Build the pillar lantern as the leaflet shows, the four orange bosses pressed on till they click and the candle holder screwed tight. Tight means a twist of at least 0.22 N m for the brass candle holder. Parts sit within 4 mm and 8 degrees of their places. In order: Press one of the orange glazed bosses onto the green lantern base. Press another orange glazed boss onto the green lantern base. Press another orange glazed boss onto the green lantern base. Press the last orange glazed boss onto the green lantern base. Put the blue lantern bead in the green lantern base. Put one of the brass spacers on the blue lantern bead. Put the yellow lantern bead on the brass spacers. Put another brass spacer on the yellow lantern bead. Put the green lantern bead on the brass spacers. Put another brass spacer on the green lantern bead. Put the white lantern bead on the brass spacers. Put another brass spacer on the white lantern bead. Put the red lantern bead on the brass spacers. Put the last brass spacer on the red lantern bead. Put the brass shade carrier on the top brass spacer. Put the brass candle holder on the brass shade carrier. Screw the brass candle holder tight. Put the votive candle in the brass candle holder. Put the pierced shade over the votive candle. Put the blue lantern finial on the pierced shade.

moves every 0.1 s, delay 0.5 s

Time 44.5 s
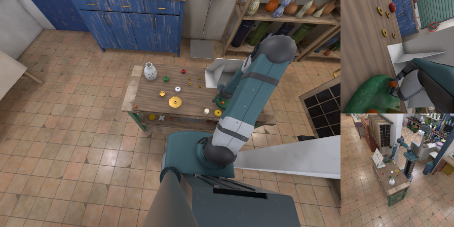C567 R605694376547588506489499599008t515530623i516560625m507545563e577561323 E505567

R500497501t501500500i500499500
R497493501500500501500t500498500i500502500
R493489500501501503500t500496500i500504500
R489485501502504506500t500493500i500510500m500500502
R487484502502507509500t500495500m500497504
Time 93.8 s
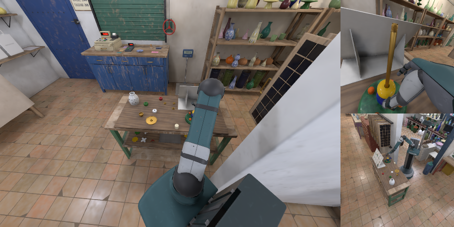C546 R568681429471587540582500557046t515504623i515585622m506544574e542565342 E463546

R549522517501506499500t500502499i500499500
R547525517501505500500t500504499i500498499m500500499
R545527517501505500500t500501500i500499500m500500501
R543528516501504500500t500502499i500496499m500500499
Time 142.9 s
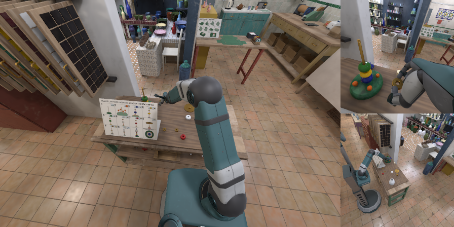C552 R481662409450586510524502597014t517526607i518566608m506544565e526558313 E507552

R475485517501497500500
R484493510501498500500
R492497505
Rt500503498i501493497
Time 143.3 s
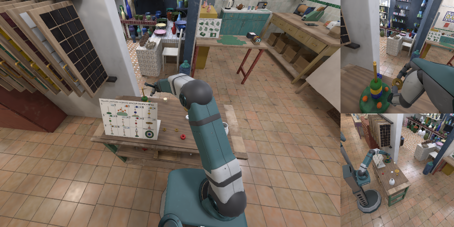C552 R465649420450587507517501599014t517526607i518566608m506545564e521563316 E507552

Rt500501499i501495498
Rm500500501
R500500500
R495500501
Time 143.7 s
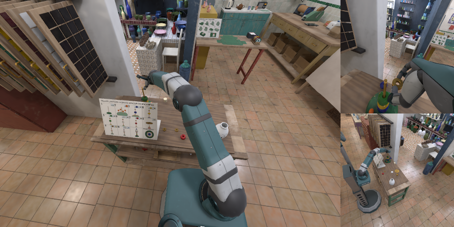C552 R454642428451587506512501599014t517526607i517566608m506545563e516571320 E507552

R490501502500499500500
R486502504500498500500
R484503504
R487505503500499500500
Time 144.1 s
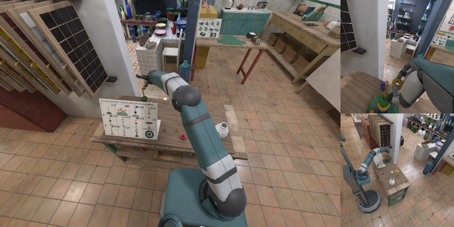C552 R453642428451587506512500599014t518526607i517566608m506545564e516572320 E507552

R492506502501499500500
R497506501
R499509500
R500514500
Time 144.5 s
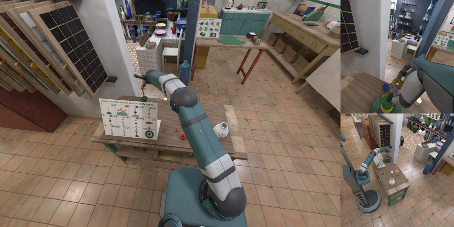C552 R448643429451587505510500599014t518526607i517566608m506545564e514575322 E507552

R500519500
R501526500
R501533499
R501538499t499502499i501495498m500500501
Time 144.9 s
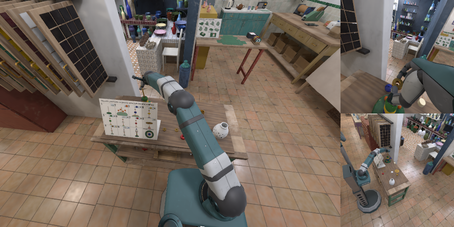C552 R445646430450587505509500600014t518526607i517566608m506545564e512579323 E507552

R500540500t499503499i501494498
R500532500i501493497m500500499
R501522500t500504498
R501514499t500502498i501495498
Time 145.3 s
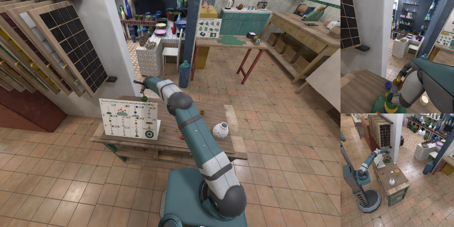C552 R445655430450587505509500600014t518526607i518565608m506545564e511583325 E507552

R501509500
R500504500m500500501
Rt499503498i501494497m500500501
Ri501493497m500500499
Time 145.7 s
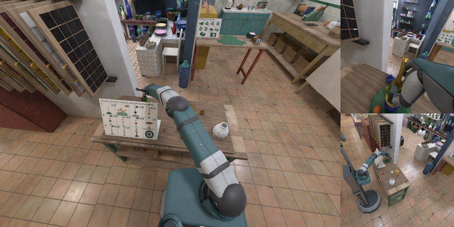C552 R445670430450587505509500600014t517526607i518565608m506545564e510590327 E507552

Rt499504498m500500499
Rt499504499i501492497
Rt499502503i499496504
Rt500493512i498510514m500499503
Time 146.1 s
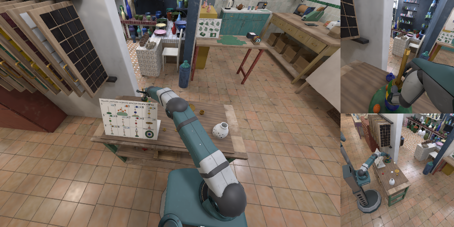C552 R445673430450587505509499600013t518527606i518565608m506545564e509593328 E507552

Rt497477517i497530516m500500506
Rt495469513i497539510m500500506
Rt501471505i500527501m500500506
Rt500484499m500500505
R501499499t500493498i501503499m500499504
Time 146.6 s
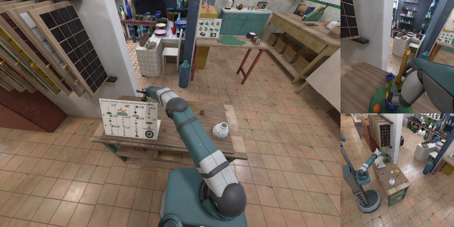C552 R445673431450586505509499600014t518526609i517565612m506545563e509592328 E507552

Rt499497499
R501499500t499508501i500495501
R505494500499501500500t500516501i500487501
R512488499
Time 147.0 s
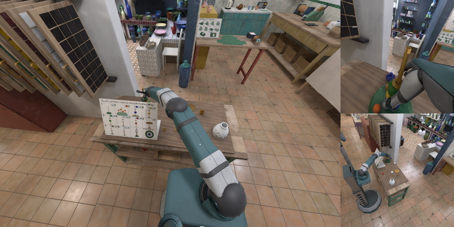C552 R445674430450587505509500600063t515495625i514603625m506544570e510593328 E507552

R526486498497503498500t500511500i500492499
R540489495495504497500t500505500i500493499
R548497491496505498500t500505500i500496500
R552505487497506499500t500501500i500499500
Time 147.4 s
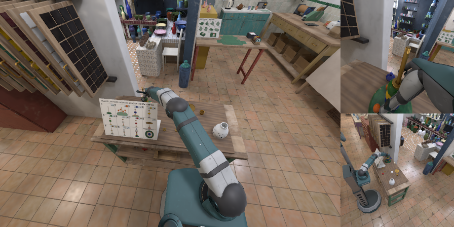C552 R445673430450587505509500600067t515491624i515601625m506543574e509592328 E507552

R552511483498506499500t500506500i500496500m500500499
R551514482499506500500t500499500i500499500m500501500
R551515481501507500500t500504500i500495500
R551517480501507500500t500499500i499500500m500500501
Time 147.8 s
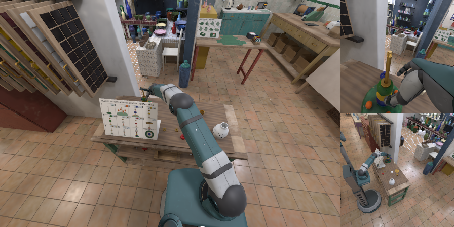C552 R456669429452588504514503599043t515507624i515588625m506543574e514584327 E507552

R551517480501507500500i500501500
R550516481501507500500
R550516481501507500500
R551517480501508500500
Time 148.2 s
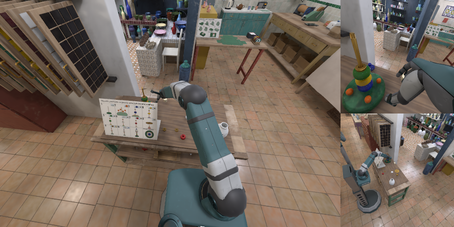C552 R480673421453588507524505597039t515510625i515584625m506544574e525571324 E507552

R551517480501508500500
R550517480501509500500
R551517480501509500500
R550518481501509500500
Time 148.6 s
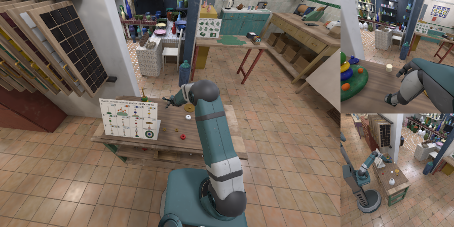C552 R499679414454588513533503594039t515510625i515584625m506544575e531567323 E507552

R548518482501509500500
R544518483501509500500
R533515487500506500500
R521511492500504500500
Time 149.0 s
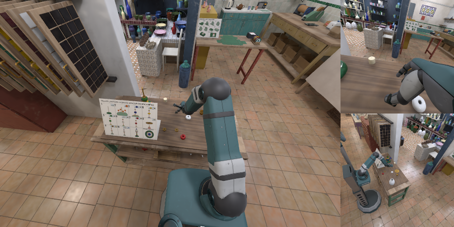C552 R521687405455587521545502589039t515510625i515584625m506544575e540566323 E507552

R510506496
R504502499
hold
hold
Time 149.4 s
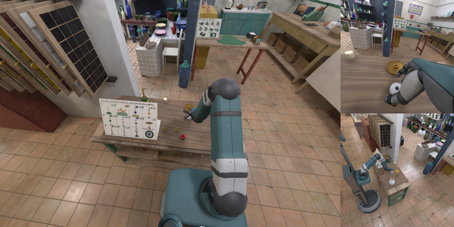C552 R541694397458587528556500583039t515510625i515584625m506544575e549568326 E507552

R498503503500499500500
R495508507t500504500i500495500
R493513510500498500500
R493515511t500504500i500495500
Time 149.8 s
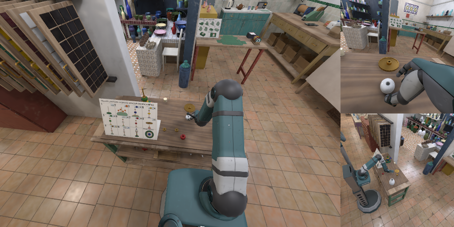C552 R546697395460587530559500580039t515510625i515584625m506544575e551570327 E507552

R495514507t500504500i500495500
R497511503500499500500i500495500
R499506501t500503500i500495500
Rt500504500i500495500
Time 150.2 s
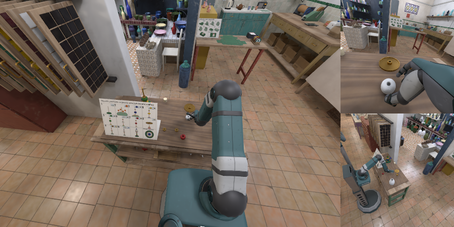C552 R545699397459587529559500581038t515511625i515583625m506544575e551571328 E507552

Rt500504500i500500499
Ri500496499m500500499
Rt500508499i501491499m500500497
Rt500512498i501486498
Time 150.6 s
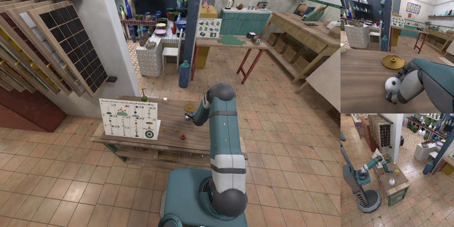C552 R543705400459587528557500582029t515516625i515576626m506544575e550577331 E507552

Rt501512498m500500497
Rt501514497i502486497m500500497
R500499500m500500497
R498493501m500500497
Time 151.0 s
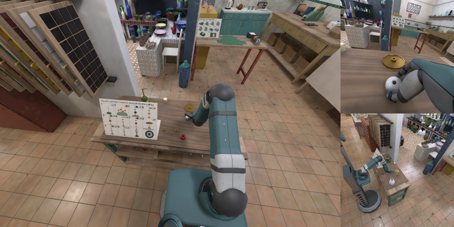C552 R543705400459587528557500582026t515518625i515574625m506544573e550578331 E507552

R494485502500499500500
R485474504500497500500m500500497
R476466507500495500500
R469463510500494500500i501486497m500500497
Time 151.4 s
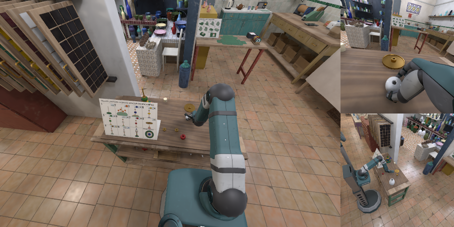C552 R543705400459587528557500582025t515519624i515573625m506544570e550578331 E507552

R464463512500493500500
R461463513500493500500
R460463512500493500500m500501498
R459464512500493500500
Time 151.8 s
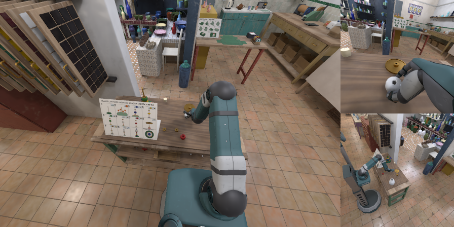C552 R538697401458587527555500584025t515519624i516573625m506544566e548573329 E507552

R459465512500493500500
R459465513500493500500
R459465513500493500500
R460465512500494500500
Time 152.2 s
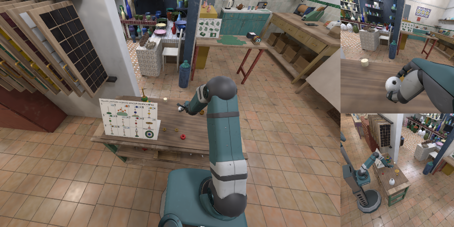C552 R523681407456587523546500589025t515519624i515573625m506544564e542563322 E507552

R460463512500494501500
R461463512500495501500
R461463512500495500500
R461463512500494500500
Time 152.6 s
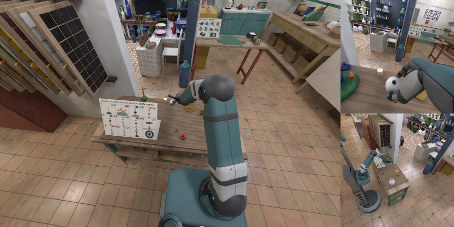C552 R506666412454587518536500593025t515519624i515573625m506545562e536558316 E507552

R460464512500494500500
R458467512501495500500
R457473513501495501500
R458486513500495501500
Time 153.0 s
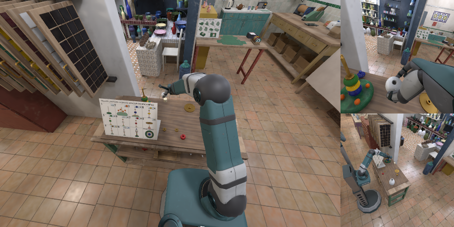C552 R489650417452587514528500596025t515519624i515573625m506545562e531556313 E507552

R461499512500495500500
R472508508
R486511504501499501500
R495507500
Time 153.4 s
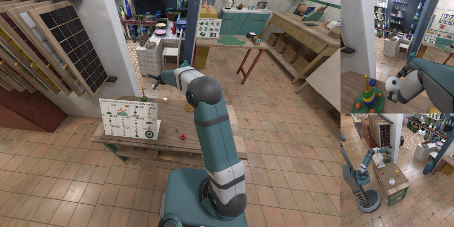C552 R469634424451587509519500598025t515519624i515573625m506545562e524559313 E507552

hold
R500501500
R500500500500500500500
R499500500
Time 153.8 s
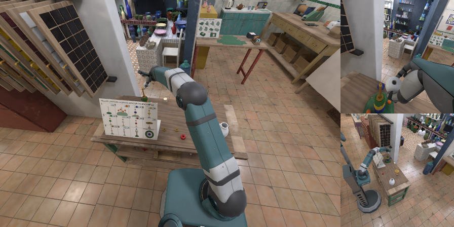C552 R458636427451587507514500599025t515519624i515573625m506545562e519567318 E507552

R494500502500499500500
R488501504500498500500
R482502505500498500500
R480503505500498500500
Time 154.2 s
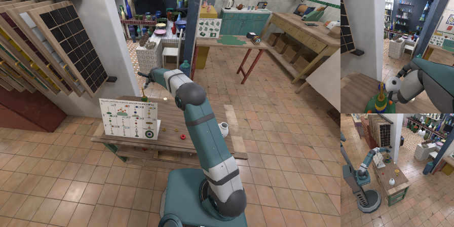C552 R457637427450587507514500599025t515519624i515573625m506545562e518567318 E507552

R484504504500498500500
R490506503
R496507501
R499508500
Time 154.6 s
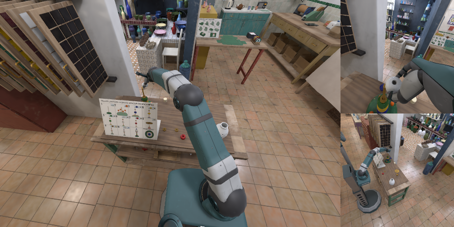C552 R453637428451587506512500599025t515519624i515573625m506545562e517569319 E507552

R500513500
R500517500
R500524500
R501530500
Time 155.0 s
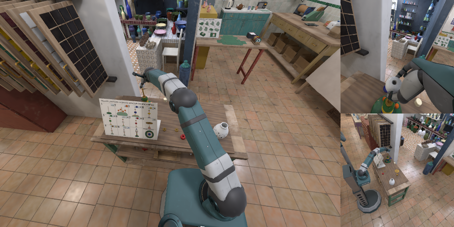C552 R447640430451587505510500599025t515519624i515573625m506545562e514576322 E507552

R501535500
R500535500
R500529500
R501520500
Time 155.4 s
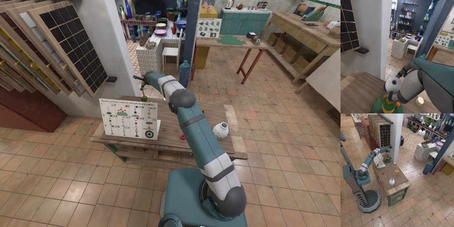C552 R447646430450587505510500599025t515519624i515573625m506545562e513578323 E507552

R501512500
R501508500
R500504500
hold
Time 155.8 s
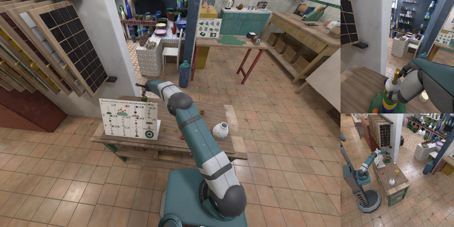C552 R447662430450587505510500599025t515519624i515573625m506545562e511585326 E507552

hold
Rt502512498i501488498
Rt501503501i500499501m500500502
Rt501488502i500512502m500499506
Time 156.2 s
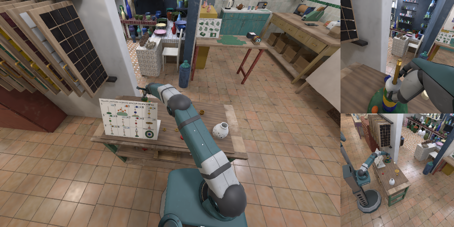C552 R447666430450587505510500599025t515519624i515573625m506545562e511587327 E507552

Rt500479501i500527500m500498508
Rt499472498i500529497m500499508
Rm500500506
hold
Rt500496499
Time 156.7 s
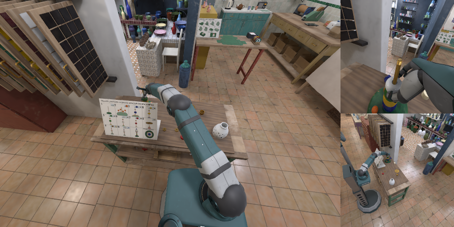C552 R447666430450587505510500599026t516518624i515574626m506545563e511587327 E507552

hold
hold
hold
R506495498t500512501i500487501
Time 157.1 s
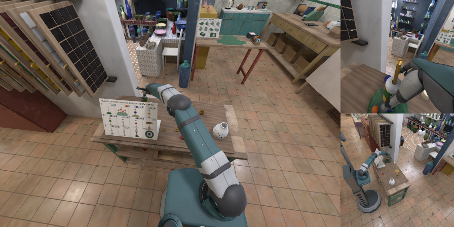C552 R447666430450587505510500599066t515492624i515603625m506543573e511587327 E507552

R514491496500501500500
R529491491499503500500t500512500i500489498
R541495485498504499500t500510496i500490488
R548500481498505499500t500512489i501488483
R551505478498506499500t500512484i501490486
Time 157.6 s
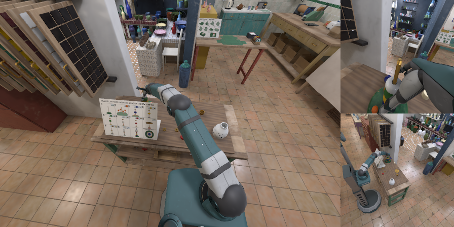C552 R447666430450587505510500599070t515488623i515603624m506543574e511587327 E507552

R551509476498506499500t501509486i501497493
R549511473498505499500i500497498
R545514469500505499500t500503498
R541517465501505500500t500502500i500499500
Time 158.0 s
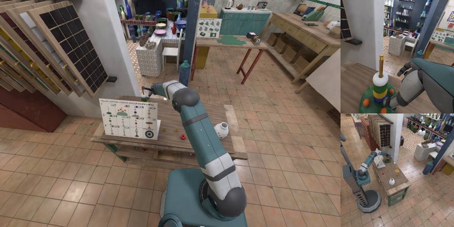C552 R464663424451587507516501599039t515508620i515581614m506543574e518573323 E507552

R533521461t500505499i500497499m500500499
R524525457501502500500t500501500i500499500m499500500
R513530456501500500500t500503499i500496499m500500499
R506534456500498500500t500499500i500501500m500500501
